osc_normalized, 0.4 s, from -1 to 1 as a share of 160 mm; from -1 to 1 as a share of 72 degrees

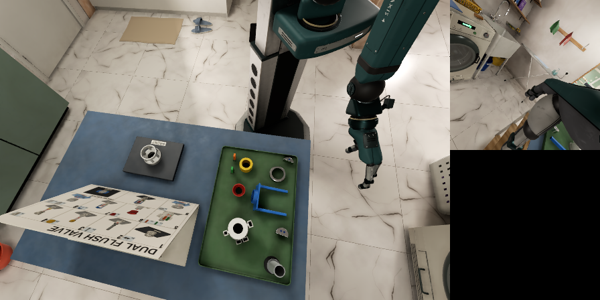R 520 -123 968, 17 -2 -98, 93 -32 17, 96, tips 15 -12 123, 21 106 124, 4 106 125. Base. Camera 562 -524 1582, -39 10 -91, 41 91 -7

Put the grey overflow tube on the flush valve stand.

[-0.111, -0.472, 0.295, 0.007, 0.020, -0.127, -1.00, 0.000, 0.000, 0.000, 0.000, 0.000, 0.000, 0.000, 0.000, 0.000, 0.000, 0.000, 0.000]
